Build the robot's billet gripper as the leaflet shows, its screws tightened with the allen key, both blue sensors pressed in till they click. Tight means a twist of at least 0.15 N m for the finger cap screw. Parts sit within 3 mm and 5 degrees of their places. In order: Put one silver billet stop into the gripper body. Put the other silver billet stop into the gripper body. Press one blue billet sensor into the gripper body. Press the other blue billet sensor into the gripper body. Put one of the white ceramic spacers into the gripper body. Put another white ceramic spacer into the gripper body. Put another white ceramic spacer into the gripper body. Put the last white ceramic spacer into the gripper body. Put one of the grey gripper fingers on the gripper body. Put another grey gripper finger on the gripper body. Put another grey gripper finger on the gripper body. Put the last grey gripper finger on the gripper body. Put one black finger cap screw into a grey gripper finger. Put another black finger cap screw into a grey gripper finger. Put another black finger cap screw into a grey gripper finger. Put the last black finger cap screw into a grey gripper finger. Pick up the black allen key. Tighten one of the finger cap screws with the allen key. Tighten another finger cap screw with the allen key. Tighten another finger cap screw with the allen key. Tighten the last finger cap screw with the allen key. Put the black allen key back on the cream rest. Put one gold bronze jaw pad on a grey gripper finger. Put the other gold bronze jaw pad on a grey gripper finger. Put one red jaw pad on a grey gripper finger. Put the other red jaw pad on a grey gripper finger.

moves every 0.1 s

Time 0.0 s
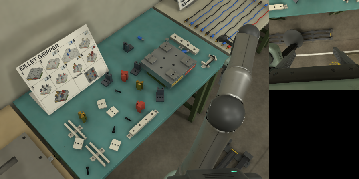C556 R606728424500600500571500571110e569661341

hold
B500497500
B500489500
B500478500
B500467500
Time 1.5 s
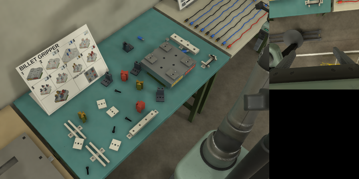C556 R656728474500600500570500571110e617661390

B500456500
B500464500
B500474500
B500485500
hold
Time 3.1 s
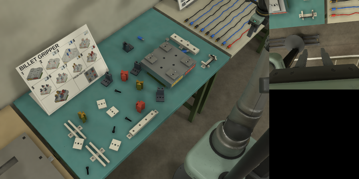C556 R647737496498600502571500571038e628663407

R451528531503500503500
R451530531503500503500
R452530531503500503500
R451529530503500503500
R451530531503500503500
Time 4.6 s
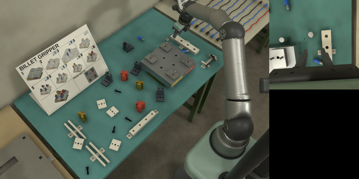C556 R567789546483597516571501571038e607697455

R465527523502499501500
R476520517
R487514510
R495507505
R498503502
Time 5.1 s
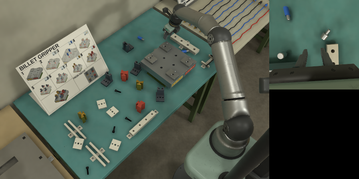C556 R557797552482597517570500571038e599711462

hold
hold
hold
R500496504501504500500
R500493507502508501500
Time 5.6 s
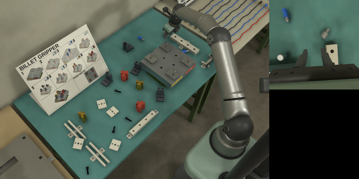C556 R557796553483597519573500568038e598711462

R499494512503514501500
R500498517504519501500
R498504521506524502500
R499506523507526503500
R499508520507524503500
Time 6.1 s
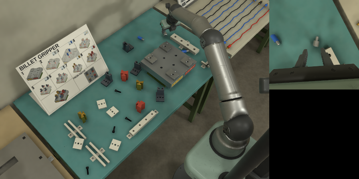C556 R556797564490593534594498533038e591714462

R500509515506520503500
R500509510505514503500
R500508506503508502500
R500505503502504500500
hold
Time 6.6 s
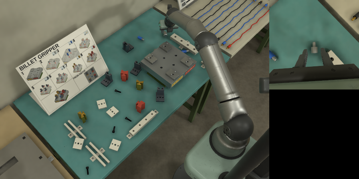C556 R556801568494591542599500514038e586718462

R500501500500500500500
hold
R500500500
hold
hold
hold
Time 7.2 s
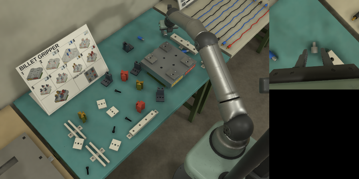C556 R556801568494591542599500514038e586718462

R500505501500503500500
R500510503500505500500
R499515502
R500517500
R500515500
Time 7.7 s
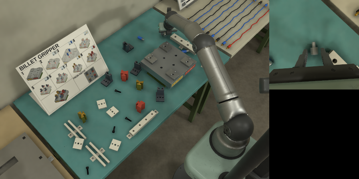C556 R556808568496591542600500510038e584722463

R500511500
R500505500
hold
hold
hold
R500500500500500500462
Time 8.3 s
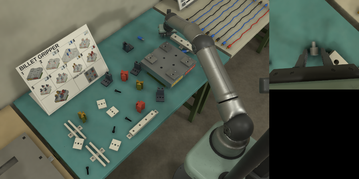C556 R556810568496591542600500510038e584724463

hold
hold
hold
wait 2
R500492500
R501482497500501501500
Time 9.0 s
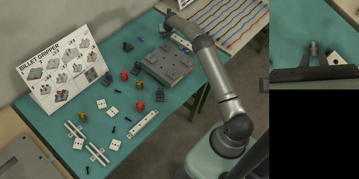C556 R556808568496591542600500510023e584723463

R504474485495506503500
R507472472489512505500
R508472465484517508500
R508474460480520512500
R507477460478521514500
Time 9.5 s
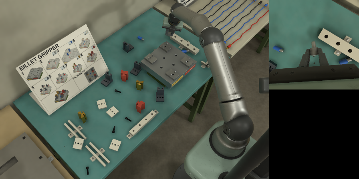C556 R560793551490598519597514480023e589708458

R505478460477520514500
R504479461477519515500
R505480462476518516500
R504482464476517517500e531492500
R503483465475516517500
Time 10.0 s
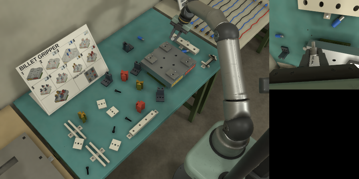C556 R562782531462591485577522440023e602700456

R503484465475514518500
R503486466474513518500
R504489467474512518500
R503492468474511518500
R503499472476509517500
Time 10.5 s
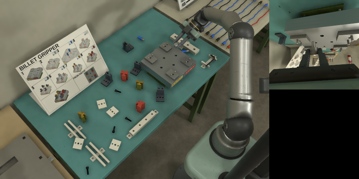C556 R564776513431560460555509417023e617699457

R503506478479506515500
R502511486486503510500
R501512493493502505500
R500509497497501502500
R501505499
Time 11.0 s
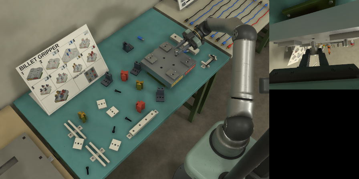C556 R565781507422542454550500414023e623706460

hold
R500500500
hold
hold
R500503501
R500506502
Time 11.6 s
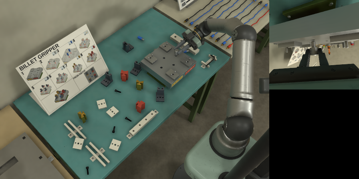C556 R565783508422542454550500414023e623706460

R500508501
R500508500
R500510500
R500511500
R500507500
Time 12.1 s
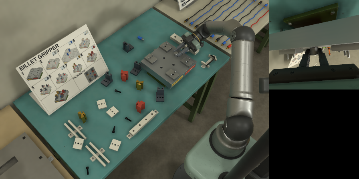C556 R565788508422542454550500414023e623710462

hold
hold
R500501500500500500511
hold
hold
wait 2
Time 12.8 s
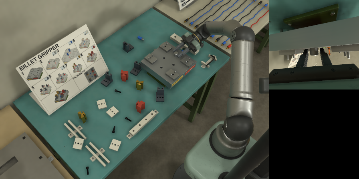C556 R565788508422542454550500414034e623710462

hold
R500491500500500500504
R500480500
R500467500500500499500
R498457501500501497500
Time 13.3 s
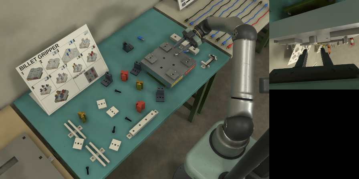C556 R565777508422543455550499413038e623705460

R495449503499503491500
R493447506497506484500
R491455508497509477500
R489465510497513473500
R483475513498515472500
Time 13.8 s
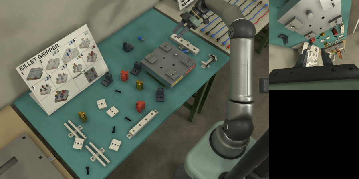C556 R560753512437569464530479407038e613689448

R478485517499516471500
R474500520500518472500
R474514520502520473500
R478525518503520474500
R481532516505521475500
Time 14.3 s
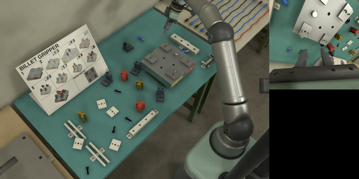C556 R547758522471594483483477404038e592690446

R485537516507522476500
R486542514509521478500
R487550512508516483500
R488557510505511489500
R492556507503506494500
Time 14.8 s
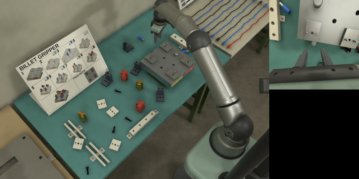C556 R540784529499600499451499413038e573702447

R495548503
R498534501
R500522501
R500511500
R500504500
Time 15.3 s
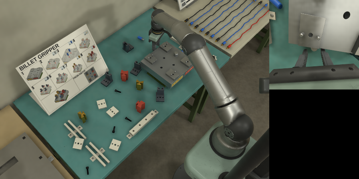C556 R539797529500600500450500413038e569709449

R500501500
hold
hold
R500505499
R500511499
R500515499e502505505
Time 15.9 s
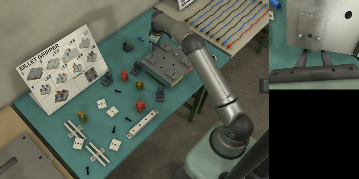C556 R539800529500600500450500413038e569710450

R500517500
R500515500
R500511500
R500505500
hold
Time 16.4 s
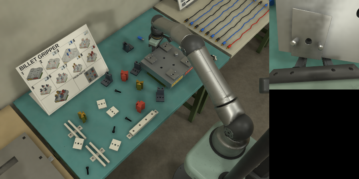C556 R539807529500600500450500413038e569712451

hold
hold
R500500500500500500462
hold
hold
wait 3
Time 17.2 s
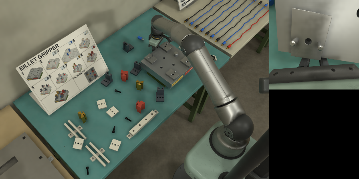C556 R539807529500600500450500413023e569712451

R500491500
R500482500
R500472500
R500466500
R500462500
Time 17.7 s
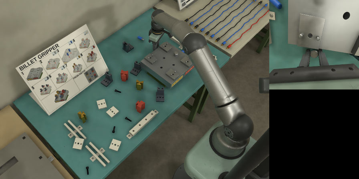C556 R539795529500600500450500413023e570707449

R501460497499498500500
R501454488499492500500
R503452477500486500500
R505465460500483500500
R506483448500482499500
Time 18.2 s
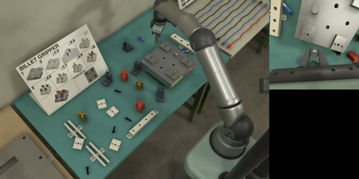C556 R540773519500600500467500406023e575690438

R506501442500482499500
R506513442499483500500
R506520450499485500500
R505521460499487500500
R503519473499492500500
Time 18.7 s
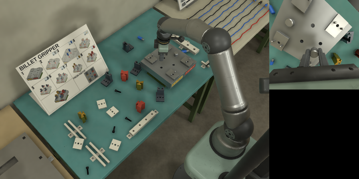C556 R543779490500600500497500400023e580675421

R502514486500497500500
R501508494
R500503498
hold
hold
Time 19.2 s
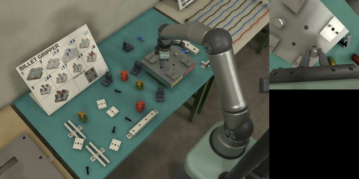C556 R544783486500600500500500400023e580674420

R500503499
R500507499
R500509499
R500509500
R500510500
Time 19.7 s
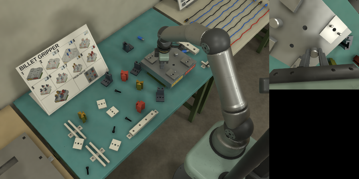C556 R544788486500600500500500400023e579675421

R500511500
R500507500
hold
hold
R500501500500500499511
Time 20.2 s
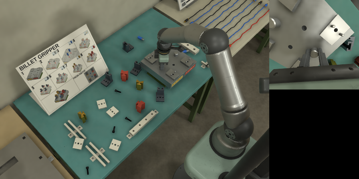C556 R544790486500600500500500400023e578676423

hold
hold
hold
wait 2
R500491500
R501482501e509494497
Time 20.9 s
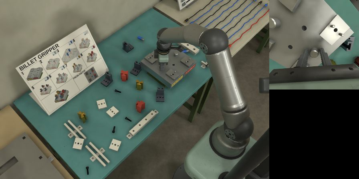C556 R544789486501600500500500400034e578676422

R506476508499499500500e511494499
R514475517499498499500
R524480531499497496500
R533487541498495494500
R538495547497494493500
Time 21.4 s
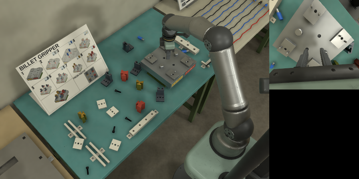C556 R554777499506600498505498400034e582677426

R540500548497494492500
R539506547496494492500
R537513546496494493500
R535523543497495493500
R531533538497495493500
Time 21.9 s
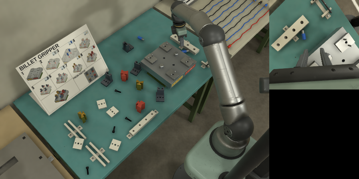C556 R575783524520598492515489402034e583694446

R523539527497495493500
R514539516498496495500
R506530508500497497500
R502520503
R500510500
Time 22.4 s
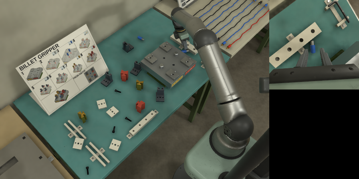C556 R582800533528595490520484403034e582710457

R500504500500500500500e503502502
hold
hold
R499500500
hold
hold
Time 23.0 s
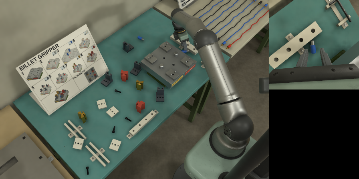C556 R582801533528595490520484403034e583710457

hold
R500500500500500500489
hold
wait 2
R500503499
R500507499
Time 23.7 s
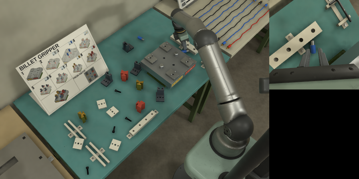C556 R582802533528595491520484403023e583710457

R500512499500501500500
R500517499
R500517500
R500513500
R500508500
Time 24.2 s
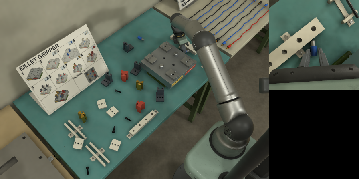C556 R582809533528595490519484403023e582714459

hold
hold
hold
hold
R500500500500500500477
hold
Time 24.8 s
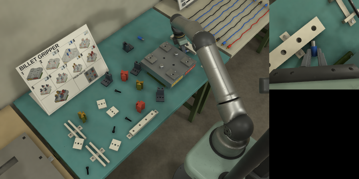C556 R582810533528595490519484403017e582714459

hold
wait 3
R500491500
R500481500500500501500
R501475501504505507500
R502476504507510513500
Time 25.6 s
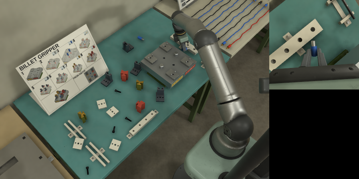C556 R582803533524597492517488402017e584709457

R504480507509513520500
R506488509510515526500
R507493510510514529500
R506496510509512531500
R505498509508511532500
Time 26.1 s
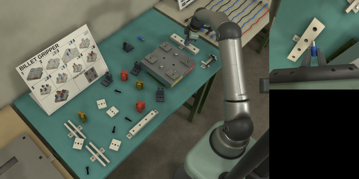C556 R585797538477597508493507400017e606696454

R506499509508510532500
R505500509507509532500e568511502
R504500508506508533500
R504499507506506534500
R503499506506505534500
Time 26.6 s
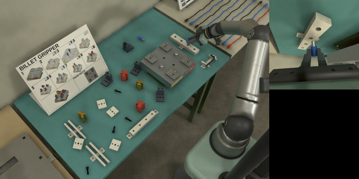C556 R587796542429565526472507404017e641704455

R503499506506504531500
R503499505505503527500
R502502503503502519500
R502504502502501512500
R501503501501501506500
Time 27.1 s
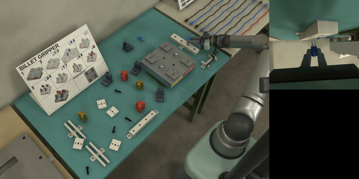C556 R588797544410528534465500406017e660724456

hold
R500501499500500501500
hold
hold
hold
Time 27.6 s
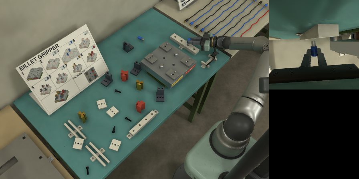C556 R589797544410526534464500407017e661726456

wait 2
R499503501
R498506501501500499500
R499507501
R499507500
R499511500
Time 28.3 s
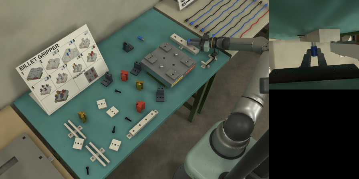C556 R589799545410526535464501407017e661728456

R499515500
R499507501
hold
hold
R499502501499500500511
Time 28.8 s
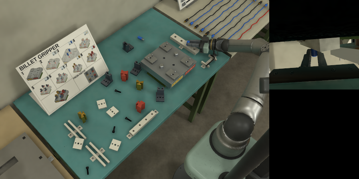C556 R588803544410526534464501407017e661730457

hold
hold
hold
hold
hold
R500490500501500499504
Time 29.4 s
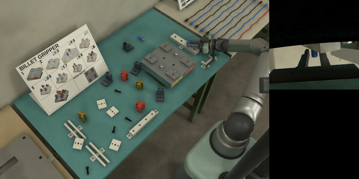C556 R588803545410526534464500407028e661730457

R500480500
R501468500500500497500
R501462499498499493500
R500463499497498483500
R502469499497497473500
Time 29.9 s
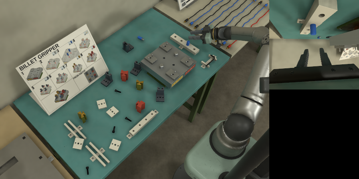C556 R589785544416544532467505406032e655711453

R503473499496495469500
R504476499495495468500
R504477499494494468500
R504478499494493469500
R502491500493493469500
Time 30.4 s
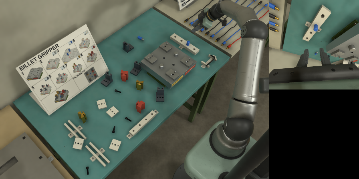C556 R591772544453586518483511402032e625690449

R499507501492492468500
R498523501491491468500
R499534501491492471500
R498541501493495479500
R496543501496497488500e483528516
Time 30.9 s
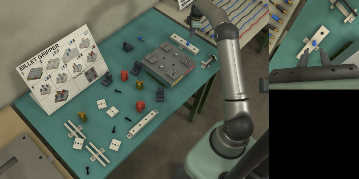C556 R589787544498600501499501400032e603701457

R497534501498498495500
R498521501
R499511500
hold
R500501500
